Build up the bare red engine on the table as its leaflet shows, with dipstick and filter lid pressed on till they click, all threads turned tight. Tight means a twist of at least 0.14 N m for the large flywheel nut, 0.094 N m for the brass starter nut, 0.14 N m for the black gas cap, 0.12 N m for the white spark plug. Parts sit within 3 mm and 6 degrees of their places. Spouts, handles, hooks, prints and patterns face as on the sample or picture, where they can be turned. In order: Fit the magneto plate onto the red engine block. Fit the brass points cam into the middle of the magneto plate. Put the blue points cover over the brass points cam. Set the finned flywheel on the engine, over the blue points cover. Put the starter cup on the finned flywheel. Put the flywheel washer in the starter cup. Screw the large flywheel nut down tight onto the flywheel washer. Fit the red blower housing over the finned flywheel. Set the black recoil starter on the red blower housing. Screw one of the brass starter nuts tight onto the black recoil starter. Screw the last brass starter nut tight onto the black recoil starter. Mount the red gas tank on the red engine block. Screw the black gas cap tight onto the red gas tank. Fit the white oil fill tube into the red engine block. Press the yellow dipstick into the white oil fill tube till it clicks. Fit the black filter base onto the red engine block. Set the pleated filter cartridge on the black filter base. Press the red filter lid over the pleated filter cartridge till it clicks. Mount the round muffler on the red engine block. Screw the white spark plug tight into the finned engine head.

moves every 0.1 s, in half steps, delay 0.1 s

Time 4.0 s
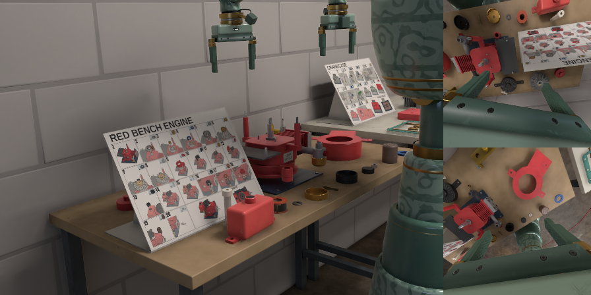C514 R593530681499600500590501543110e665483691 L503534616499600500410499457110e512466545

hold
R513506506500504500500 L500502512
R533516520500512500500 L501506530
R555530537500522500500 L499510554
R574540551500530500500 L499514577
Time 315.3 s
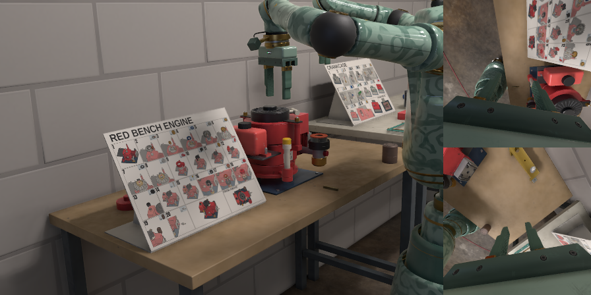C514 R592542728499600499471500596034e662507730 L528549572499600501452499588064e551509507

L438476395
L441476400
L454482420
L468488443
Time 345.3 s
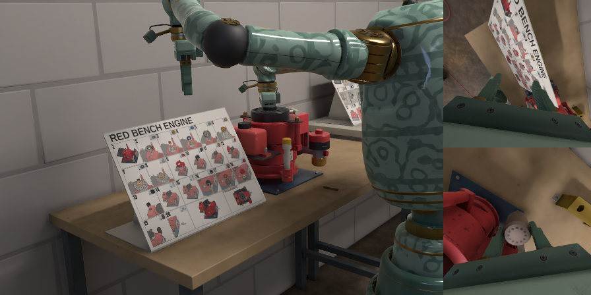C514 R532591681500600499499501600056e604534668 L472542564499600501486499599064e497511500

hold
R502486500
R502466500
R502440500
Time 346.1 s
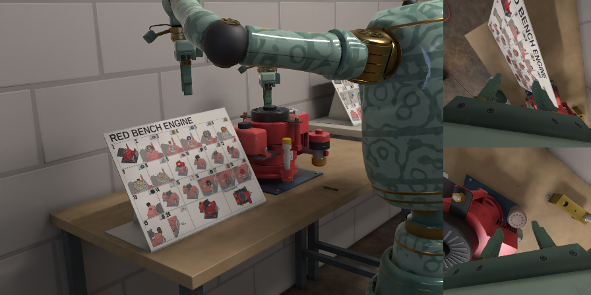C514 R533572681499600499499501600060e604525670 L472542564499600501486499599064e497511500

R500444498500502500500
R502468500
R502486500
hold
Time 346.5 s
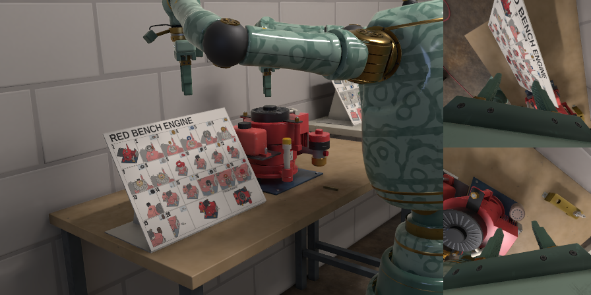C514 R533562681499600499500501600060e604518669 L472542564499600501486499599064e497511500

hold
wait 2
B500499500
B501492503
B503481508
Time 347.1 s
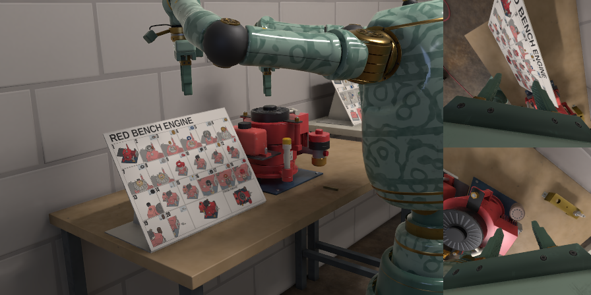C514 R533562681499600499500501600060e604518669 L472542564499600501486499599064e497511500

B504468514
B506457518
R505500503 B508448522
B509442525
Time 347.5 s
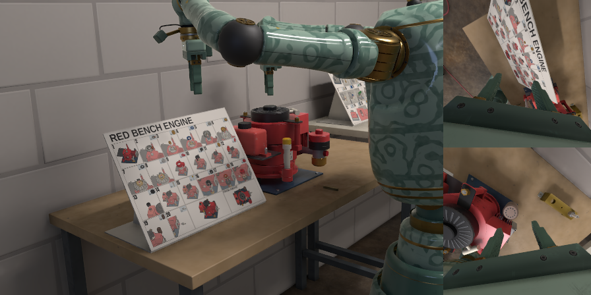C514 R535562688499600499496501600060e607518679 L479542568499600501482499598064e507511506

B509438527
B509438527
B509440526
B508444523
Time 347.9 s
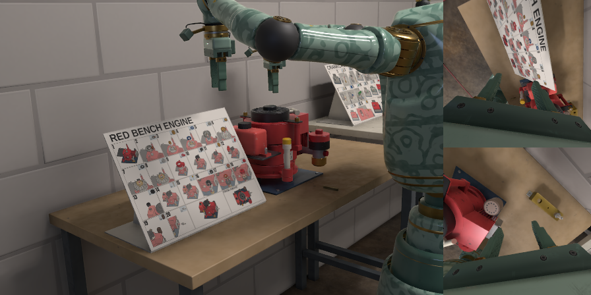C514 R541562702499600499488501599060e612518698 L494542579499600500475499597064e526511518

B507452520
B506462516
B504474511
B501487506
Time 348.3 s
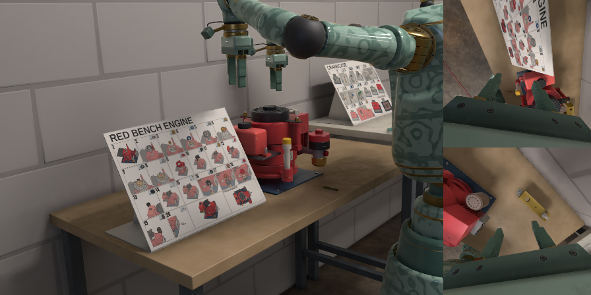C514 R544562715499600499482501598060e616518715 L505542589499600500469500595064e541511530

hold
hold
hold
hold
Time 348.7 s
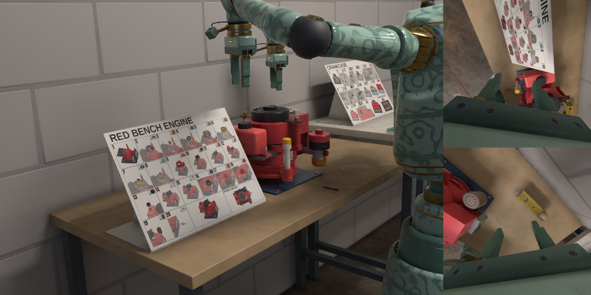C514 R544562716499600499481501598060e616518717 L506542589499600500468499595064e544511532

hold
hold
hold
hold
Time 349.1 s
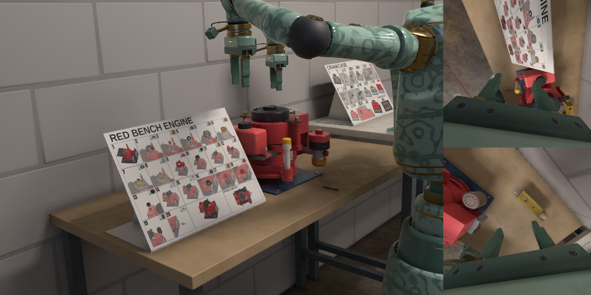C514 R544562716500600499481501598060e616518717 L506542589499600500468499595064e544511532

hold
R506512514500498500495
R512526532500496500485
R519544554500496500500
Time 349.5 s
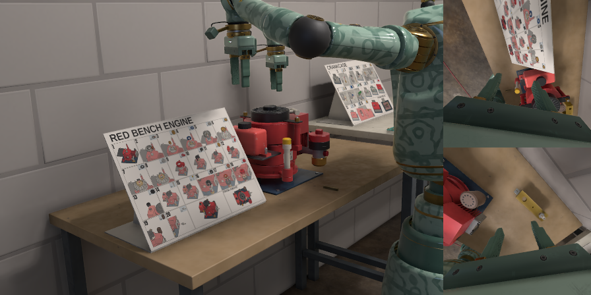C514 R545564718500600499480501598046e617519718 L506542589499600500468499595064e544511532

R523556568500494502492
R525564576500494502500
R525566576502494500500
R523564566502494500500
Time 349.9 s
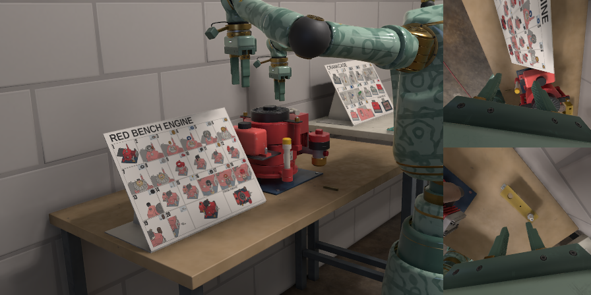C514 R549576733499600499476501597037e621526723 L507542589499600500468499595064e544511532

R519556552502494502500
R512544532500496502500
R506534514500498500500
R502518502502498500500
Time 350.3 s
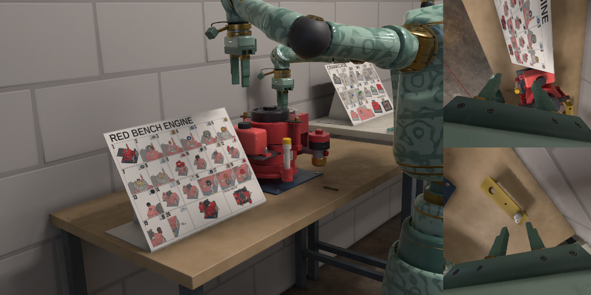C514 R553588743499600499473501596037e624532725 L507542589499600500468499595064e544511532

R500504500
hold
hold
R500522500
R502544498498500500500
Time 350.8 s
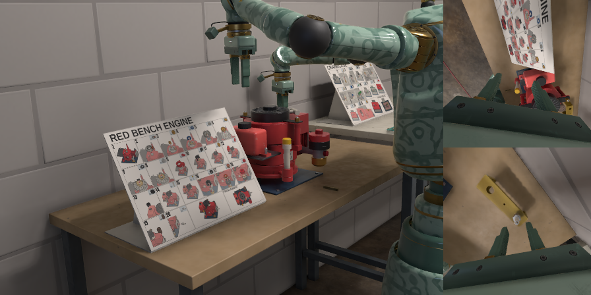C514 R553589743499600500472500596037e624534725 L506542589499600500468499595064e544511532

R502560498
R500560500
R500546500
R500528498
